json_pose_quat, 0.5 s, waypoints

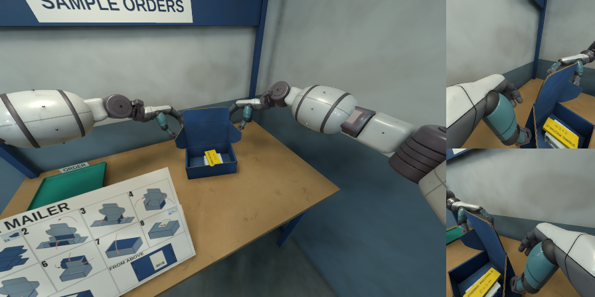R 865 -10 185, -30 50 -81, 77 63 10, 64, tips 21 16 153, 30 100 155, 5 100 155. L 802 236 187, -2 -58 -81, -98 19 -11, 64, tips 21 -16 153, 30 -101 155, 6 -100 155. Base. Head 3 40. Camera 226 4 566, 76 4 -64, 5 -100 0
{"right": {"position": [0.865, -0.010, 0.185], "rotation": [0.253, -0.393, -0.866, -0.175], "gripper": 0.064, "thumb": [0.021, 0.016, 0.153], "index": [0.030, 0.100, 0.155], "middle": [0.005, 0.100, 0.155]}, "left": {"position": [0.802, 0.236, 0.187], "rotation": [0.200, 0.595, -0.743, 0.232], "gripper": 0.064, "thumb": [0.021, -0.016, 0.153], "index": [0.030, -0.101, 0.155], "middle": [0.006, -0.100, 0.155]}, "base": [0.000, 0.000, 0.000], "head": [0.051, 0.698]}

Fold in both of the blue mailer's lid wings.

{"right": {"position": [0.851, 0.003, 0.185], "rotation": [0.306, -0.454, -0.802, -0.240], "thumb": [0.023, 0.016, 0.153], "middle": [0.005, 0.101, 0.155]}, "left": {"position": [0.796, 0.218, 0.187], "rotation": [0.236, 0.636, -0.669, 0.305], "gripper": 0.065, "index": [0.030, -0.100, 0.155]}}
